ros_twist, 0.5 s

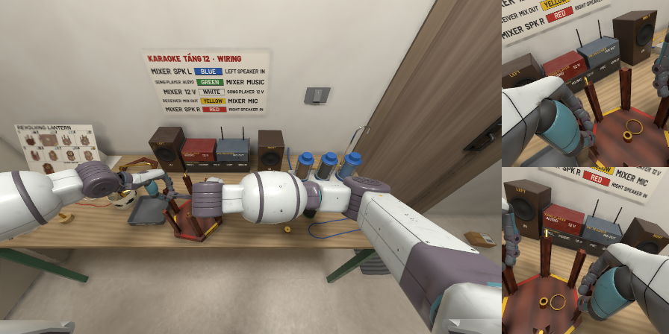R 491 161 177, 4 25 -97, 98 -18 0, 8, tips 23 47 152, 30 69 153, 5 83 155. L 530 342 172, -6 -25 -97, -98 19 1, 8, tips 24 -42 152, 30 -63 153, 5 -77 155. Base. Head 0 45. Camera 120 1 744, 71 0 -71, 0 -100 0

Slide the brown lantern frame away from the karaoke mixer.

right_twist: {linear: {x: -0.001, y: 0.000, z: -0.002}, angular: {x: 0.00, y: 0.00, z: 0.00}}
right_gripper: {position: 0.009}
right_thumb: {thumb_x: 0.000, thumb_y: -0.045, thumb_z: 0.017}
right_index: {index_x: 0.001, index_y: 0.020, index_z: 0.007}
right_middle: {middle_x: -0.003, middle_y: 0.030, middle_z: 0.010}
left_twist: {linear: {x: -0.002, y: 0.000, z: 0.000}, angular: {x: 0.00, y: 0.00, z: 0.00}}
left_gripper: {position: 0.008}
left_thumb: {thumb_x: 0.009, thumb_y: 0.047, thumb_z: 0.018}
left_index: {index_x: 0.002, index_y: -0.018, index_z: 0.007}
left_middle: {middle_x: -0.002, middle_y: -0.032, middle_z: 0.012}
cmd_vel: {linear: {x: 0.000, y: 0.000}, angular: {z: 0.000}}
head: {pan: 0.00, tilt: 0.00}
